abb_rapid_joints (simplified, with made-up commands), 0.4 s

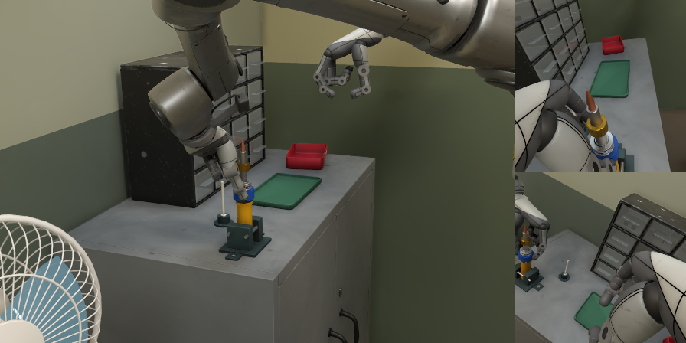R joints 72 67 -53 125 -104 67 -120, 497 -92 1137, -9 23 -97, 93 37 0, 15, tips 16 28 122, 17 73 124, 6 47 80, -11 44 71. L joints 98 69 -112 115 135 -22 -15, 555 172 1009, -31 -25 -92, -64 77 0, 18, tips 15 -27 133, 17 -74 135, 7 -48 68, -11 -46 60. Torso joints 779. Base. Camera -66 1000 1364, 55 -78 -30, -82 -57 -2
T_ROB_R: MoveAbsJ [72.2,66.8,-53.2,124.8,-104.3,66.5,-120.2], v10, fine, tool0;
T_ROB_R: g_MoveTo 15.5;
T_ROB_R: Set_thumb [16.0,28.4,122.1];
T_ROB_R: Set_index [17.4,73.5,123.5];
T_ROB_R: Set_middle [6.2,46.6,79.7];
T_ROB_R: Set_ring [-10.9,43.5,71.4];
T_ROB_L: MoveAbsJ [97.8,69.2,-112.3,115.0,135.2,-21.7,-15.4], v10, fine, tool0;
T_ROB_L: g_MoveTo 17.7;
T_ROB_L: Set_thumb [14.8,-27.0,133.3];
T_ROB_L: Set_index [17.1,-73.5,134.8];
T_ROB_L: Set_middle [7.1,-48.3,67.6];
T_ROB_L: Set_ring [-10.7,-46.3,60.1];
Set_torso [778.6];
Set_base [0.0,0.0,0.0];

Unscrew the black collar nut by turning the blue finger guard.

T_ROB_R: g_MoveTo 15.3;
T_ROB_R: Set_thumb [15.6,28.3,121.8];
T_ROB_R: Set_index [17.1,73.5,123.5];
T_ROB_R: Set_middle [6.1,46.7,79.9];
T_ROB_R: Set_ring [-10.9,44.3,71.2];
T_ROB_L: MoveAbsJ [92.9,69.1,-104.7,111.6,136.8,-30.3,-22.6], v80, fine, tool0;
T_ROB_L: g_MoveTo 19.2;
T_ROB_L: Set_thumb [14.8,-26.0,133.3];
T_ROB_L: Set_index [17.1,-74.8,134.7];
T_ROB_L: Set_middle [7.1,-48.4,67.5];
T_ROB_L: Set_ring [-10.6,-45.6,60.2];
Set_base [-0.1,0.0,0.0];
